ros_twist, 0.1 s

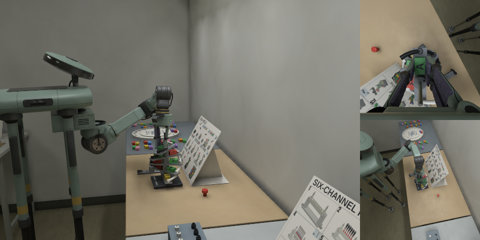R 500 -300 1058, -10 -10 -99, -69 73 0, 23. Base. Camera 38 -1697 1478, 36 91 -20, 93 -38 -2

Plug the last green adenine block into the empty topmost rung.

twist: {linear: {x: -0.002, y: 0.000, z: -0.008}, angular: {x: 0.00, y: 0.00, z: 0.00}}
gripper: {position: 0.000}
cmd_vel: {linear: {x: 0.000, y: 0.000}, angular: {z: 0.00}}
